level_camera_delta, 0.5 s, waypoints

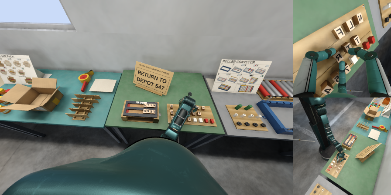R 340 688 366, 54 84 -4, 36 -28 -89, 40, tips 0 -28 153, 24 14 152, -25 14 152. Base. Camera 1554, 0 81 59, 100 0 0

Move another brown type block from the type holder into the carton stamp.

R500503500500500500491t500505500i496498500m504498500 B500500500
